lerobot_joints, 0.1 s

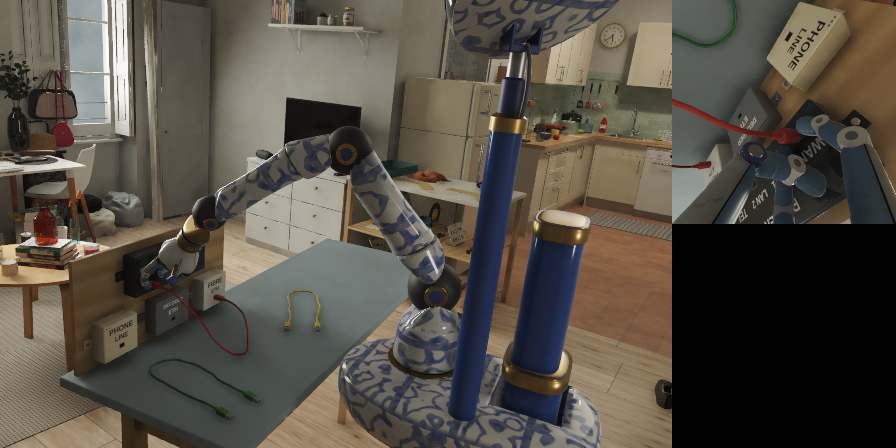R joints -21 31 -1 95 -33 23 42, 668 160 181, 60 -2 -80, 80 9 59, 34, tips 0 28 102, 20 12 146, -20 11 147. Torso joints 513. Base. Camera -215 1099 710, 41 -87 -27, -89 -44 8
{"j1.pos": -20.7, "j2.pos": 30.8, "j3.pos": -1.4, "j4.pos": 95.2, "j5.pos": -32.8, "j6.pos": 22.5, "j7.pos": 41.9, "grip.pos": 24, "thumb_x.pos": 0.0, "thumb_y.pos": 28.4, "thumb_z.pos": 102.1, "index_x.pos": 20.1, "index_y.pos": 11.6, "index_z.pos": 146.4, "middle_x.pos": -20.0, "middle_y.pos": 11.4, "middle_z.pos": 146.7, "t1.pos": 513.0, "forward.pos": 0.0, "left.pos": 0.0, "turn_left.pos": 0.0}

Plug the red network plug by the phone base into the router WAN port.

{"j1.pos": -16.0, "j2.pos": 30.5, "j3.pos": 4.1, "j4.pos": 94.0, "j5.pos": -26.9, "j6.pos": 27.5, "j7.pos": 37.8, "grip.pos": 24, "thumb_x.pos": 0.0, "thumb_y.pos": 28.3, "thumb_z.pos": 101.7, "index_x.pos": 20.6, "index_y.pos": 11.5, "index_z.pos": 146.6, "middle_x.pos": -20.1, "middle_y.pos": 11.8, "middle_z.pos": 146.7, "t1.pos": 513.0, "forward.pos": -0.1, "left.pos": 0.0, "turn_left.pos": 0.0}
